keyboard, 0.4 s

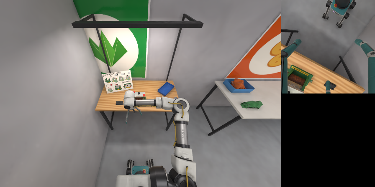R -89 854 460, 0 100 0, -100 0 -2, 175, tips 0 -96 200, 83 48 200, -83 48 200. Base. Camera 1115, 0 75 66, 100 0 0

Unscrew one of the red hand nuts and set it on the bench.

> d1 B 103 -3 0.1
